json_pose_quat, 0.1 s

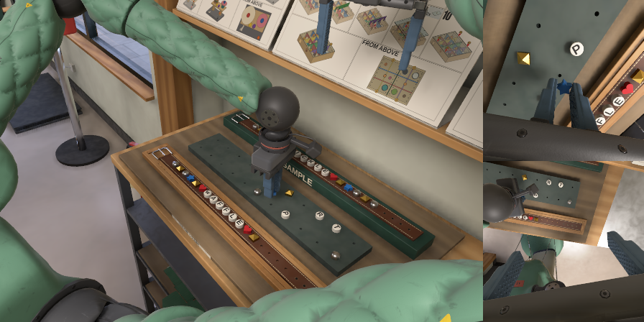R 509 -389 460, 0 0 -100, 0 -100 0, 110. L 579 -235 82, 1 0 -100, -99 13 -1, 18. Camera -80 -501 683, 71 37 -59, 47 -88 1
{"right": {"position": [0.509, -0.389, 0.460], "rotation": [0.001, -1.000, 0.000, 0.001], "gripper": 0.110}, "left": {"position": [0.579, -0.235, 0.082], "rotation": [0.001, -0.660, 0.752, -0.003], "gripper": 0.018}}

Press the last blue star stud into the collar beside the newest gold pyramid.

{"right": {"position": [0.508, -0.389, 0.460], "rotation": [0.000, -1.000, 0.000, 0.001]}, "left": {"position": [0.526, -0.251, 0.082], "rotation": [0.001, -0.623, 0.782, -0.003], "gripper": 0.000}}
